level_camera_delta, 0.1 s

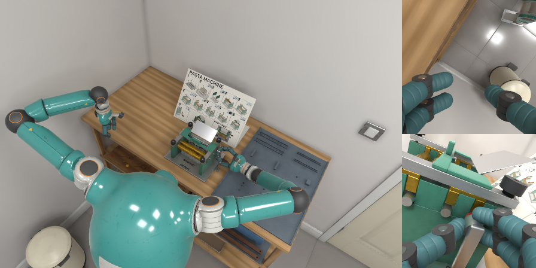R 166 1160 823, -76 12 64, 54 -44 72, 4, tips 0 -10 145, 12 11 146, -12 12 147. L -367 1048 844, 0 100 0, -5 0 -100, 30, tips 0 24 145, 12 -24 147, -12 -23 147. Base. Camera 1249, 5 78 63, 100 -6 0

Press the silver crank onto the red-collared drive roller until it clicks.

R488499508500499500496t500537473i500470483m500467481 L499501501500500500501t500500500i500500500m500500500 B500500500
